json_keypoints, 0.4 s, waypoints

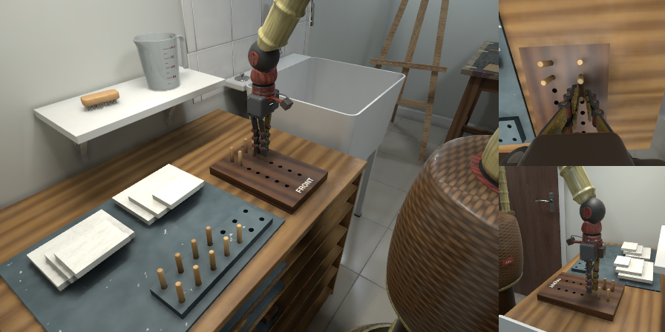R 634 35 814, -1 0 -100, 17 -99 0, 14. Base. Camera 42 613 1310, 62 -55 -56, -67 -75 -1
{"arm": {"points": [634.3, 35.1, 934.3, 630.7, 51.0, 814.2, 636.5, 18.0, 814.3]}, "base": [0.0, 0.0, 0.000]}

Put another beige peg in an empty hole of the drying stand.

{"arm": {"points": [634.4, 34.8, 943.7, 630.2, 59.2, 823.7, 638.6, 10.3, 823.7]}}
